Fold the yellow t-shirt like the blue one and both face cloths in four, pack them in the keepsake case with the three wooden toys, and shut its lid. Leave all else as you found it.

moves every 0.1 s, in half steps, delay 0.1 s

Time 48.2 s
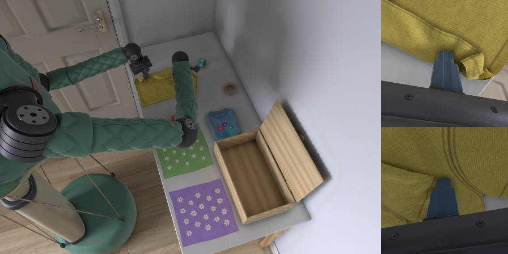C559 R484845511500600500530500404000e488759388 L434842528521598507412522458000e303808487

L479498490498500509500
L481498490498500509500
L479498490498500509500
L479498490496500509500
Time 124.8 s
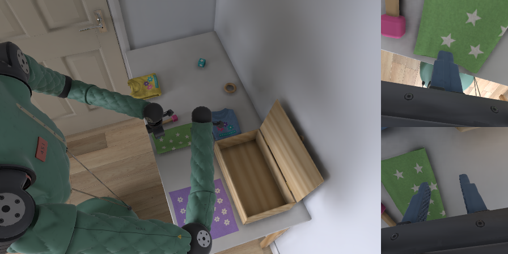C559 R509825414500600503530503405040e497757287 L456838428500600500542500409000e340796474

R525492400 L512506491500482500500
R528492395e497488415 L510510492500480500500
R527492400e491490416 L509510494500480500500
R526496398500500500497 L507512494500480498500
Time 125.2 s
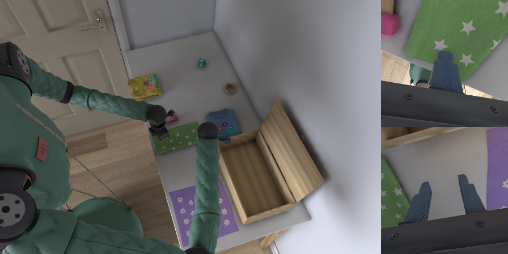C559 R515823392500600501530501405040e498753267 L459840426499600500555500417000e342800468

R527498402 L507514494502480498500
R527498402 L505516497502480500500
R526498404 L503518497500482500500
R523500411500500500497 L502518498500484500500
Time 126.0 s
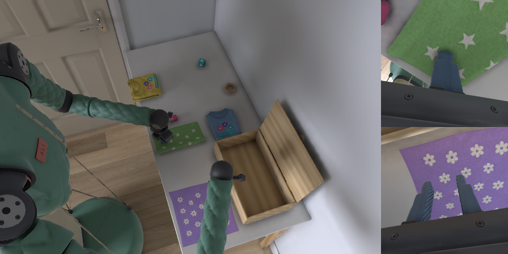C559 R526824351500600501530501405034e492744232 L462846425500600500574500433000e341804459

R518504433 L483498496
R515504439498502500497 L480498494
R512504444 L478498495
R510504453 L478498495
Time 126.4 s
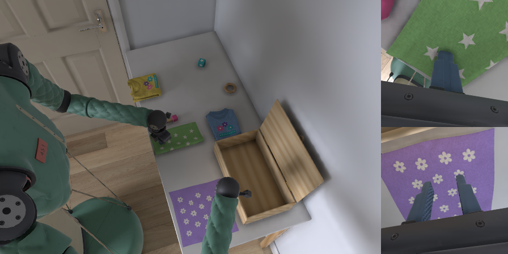C559 R531825336500600501529501404034e488740221 L459846424500600500574500432000e338804459

R511504457 L478500495
R509504465 L479498497
R503500479 L479498497
L481500496
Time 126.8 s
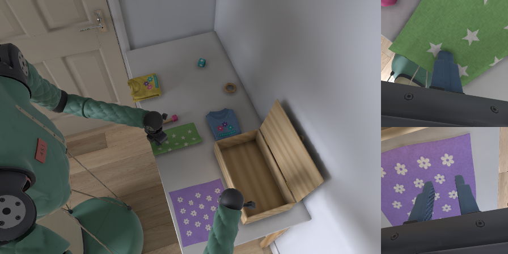C559 R533827326500600500529500404031e485738215 L455846423500600500574500432000e334803459

L483500496
L485498497
hold
hold
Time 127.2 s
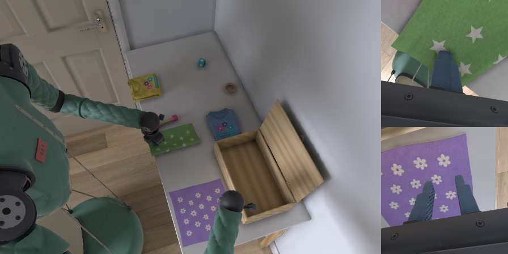C559 R533827326500600500529500404031e485737214 L451846422500600500574500432000e331803459

hold
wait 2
R497498505 L497500503
R495498505 L497500505
hold
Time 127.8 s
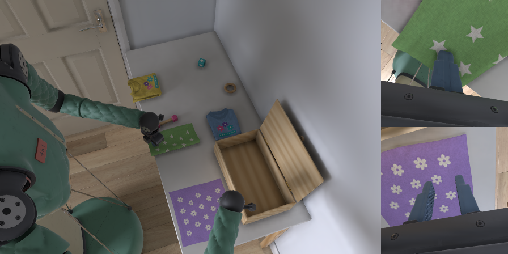C559 R533827326500600500529500404031e485738214 L451846422500600500574500432000e331803459

hold
L494500499
L489500498
L485500497
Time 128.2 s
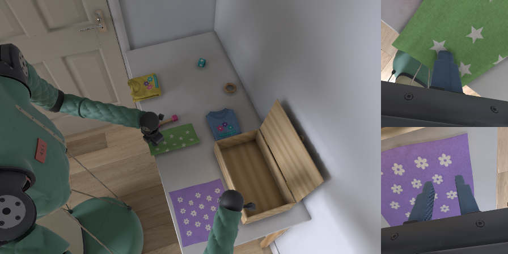C559 R533827326500600500529500404031e485738214 L451846422500600500574500432000e331803459

L485500497
L487500497
L489498498
L494490499
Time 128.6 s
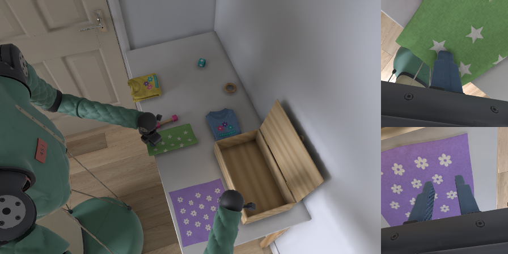C559 R533827326500600500529500404031e485738214 L448846421500600500574500432000e328802459

L498478500500498500500
L505470503500490500500
L512468506500480500500
L520468508500476500500
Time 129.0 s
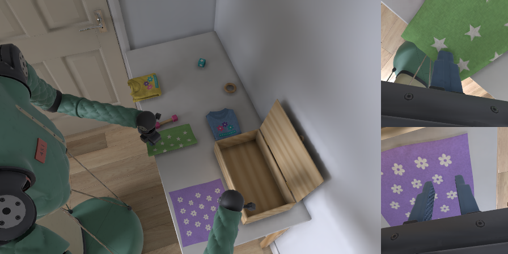C559 R533827326500600500529500404031e485738214 L448843421500600500575500434000e329803458

L527466510500474500510
L536468513500472500507
L542472515500470498509
R498496502 L549476518500470500500
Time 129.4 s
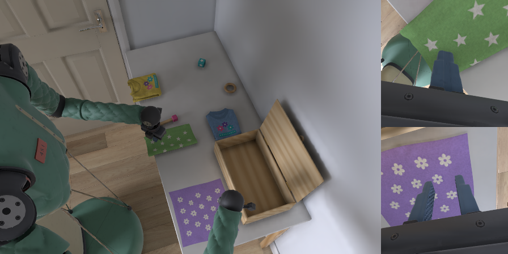C559 R533827326500600500529500404031e485738214 L455836423500600500587500451008e335806452

L556478520500468500510e565514471
L560484519502468500500e568512473
L563488523502466500505e571512470
L562492521500468498500
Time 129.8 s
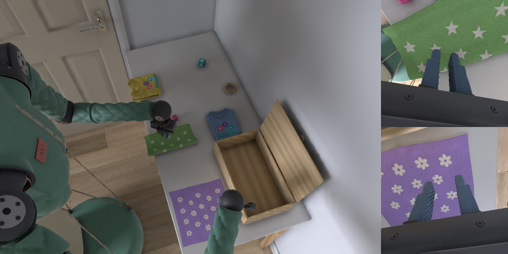C559 R533827326500600500529500404031e485737214 L467831427500600500596501473014e346809446

L563496523500468498505
L558502520500470500500
L555504518502470500505
L547508516502470500500
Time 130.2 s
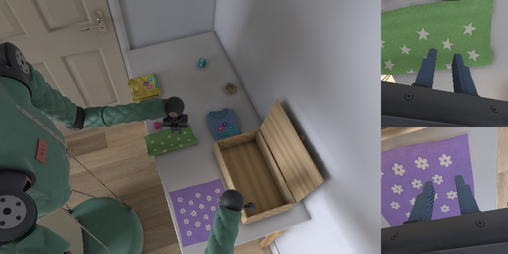C559 R533827326500600500529500404031e485738214 L481831432500600500600500497024e360811439

L538510516500472498505
L532512513500476498500
L525514511502478500500e534498486
L520514508500480500500
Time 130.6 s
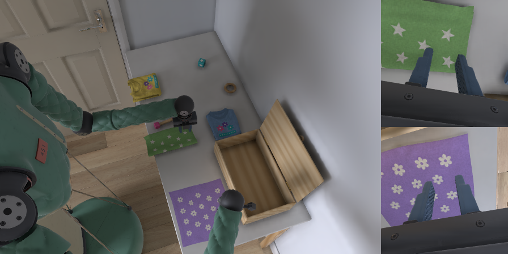C559 R533827326500600500529500404031e485738214 L490834435500600500598500518034e368812432

L513512505500484498500
L505506503500490498500
hold
L498498500
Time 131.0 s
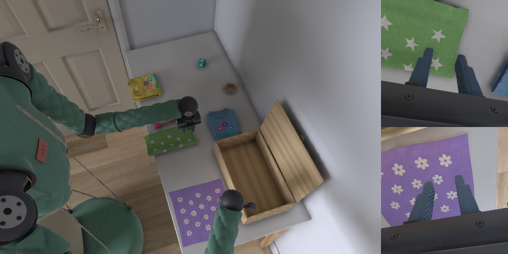C559 R533827326500600500529500404031e485738214 L494837436500600500595500530034e371812429

hold
hold
L498504500
L498512500
L496518501
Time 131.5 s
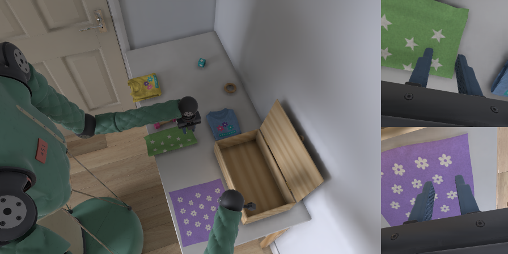C559 R533827326500600500529500404031e485738214 L494837436500600500595500530034e371812429

L496522501
L496524499
L496524499
L496520501
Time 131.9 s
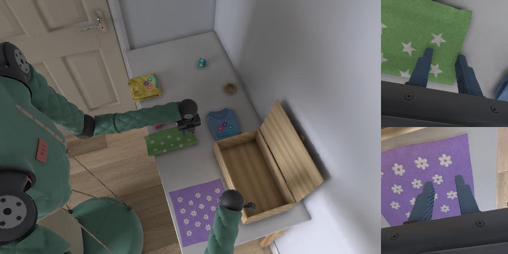C559 R533827326500600500529500404031e485738214 L493842435500600500595500530034e369813428

L496516501
hold
L498500500502500500495
L496502501
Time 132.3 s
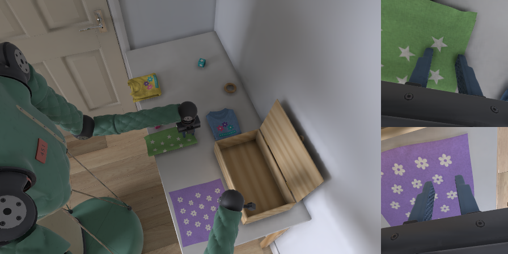C559 R533827326500600500529500404031e485737214 L493846435500600500595500530034e368813428

L494502499500500500490
L492502500
L492502500498500500496
L492502500
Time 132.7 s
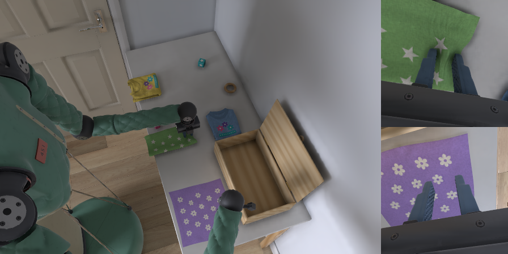C559 R533827326500600500529500404031e485738214 L493846435500600501595499530024e368813428

L492502500500500502495
L492502500
L492502500500500500495
L491502498
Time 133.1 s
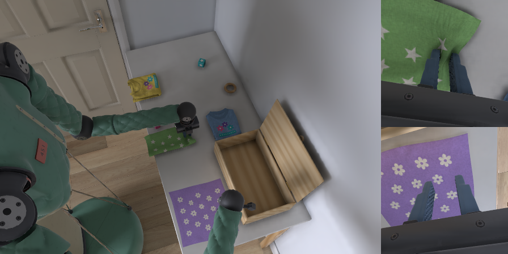C559 R533827326500600500529500404031e485738214 L492846435500600500595500530016e367813428

L489502498500500500494
L489502498500500500495
L492502500
hold
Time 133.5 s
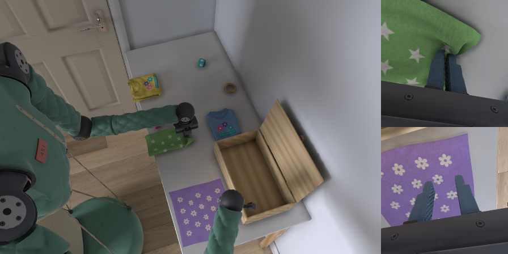C559 R533827326500600500529500404031e485738214 L490846434501600500595499530005e366813427

hold
L496502501500500502490
hold
hold
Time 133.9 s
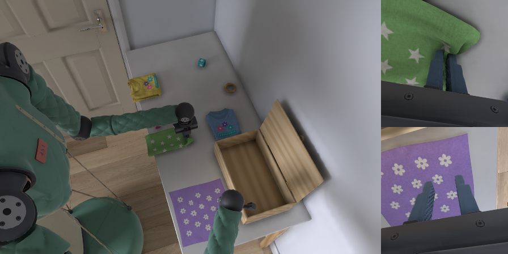C559 R533827326500600500529500404031e485738214 L490846434500600501595500530006e365813427

hold
hold
hold
L496494501
L496488501
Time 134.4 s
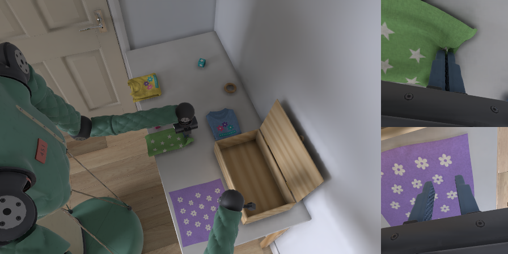C559 R533827326500600500529500404031e485738214 L490846434500600501595500530002e366813427

L498482500e512498510
L498480500
L498480502
L498482500
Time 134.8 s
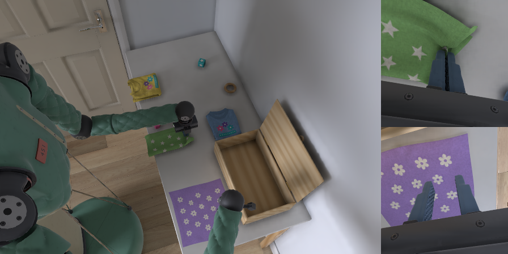C559 R533827326500600500529500404031e485738214 L490843434500600501595500530002e366813428

L498488500
hold
hold
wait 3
L498504500
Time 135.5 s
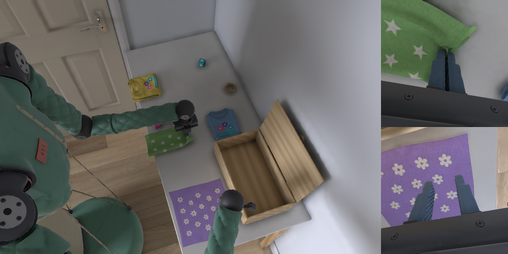C559 R533827326500600500529500404031e485738214 L490841434500600501595500530002e367813428

L498510500
L498514502
L500512502500500498512
L505508503501500496500
